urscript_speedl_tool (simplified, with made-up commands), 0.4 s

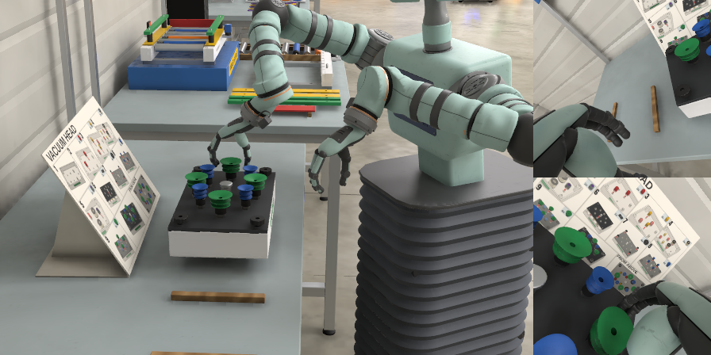R -82 604 1619, 0 100 0, -97 0 23, 61, tips 13 2 104, 20 75 105, 5 75 105. L 121 532 1316, 0 100 0, 85 0 53, 43, tips 13 -11 104, 20 -67 105, 5 -67 105. Base. Camera 750, 0 37 93, 100 0 0

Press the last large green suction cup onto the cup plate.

right: speedl(in_tool([0.001, 0.001, -0.007, 0.00, 0.00, 0.00]), a=5)
right: rq_move(68)
right: set_thumb([0.000, 0.000, 0.000])
right: set_index([0.000, 0.000, 0.000])
right: set_middle([0.000, 0.000, 0.000])
left: speedl(in_tool([0.000, 0.000, 0.000, 0.00, 0.00, 0.00]), a=5)
left: rq_move(119)
left: set_thumb([0.000, 0.000, 0.000])
left: set_index([0.000, 0.000, 0.000])
left: set_middle([0.000, 0.000, 0.000])
set_base([0.000, 0.000, 0.000])
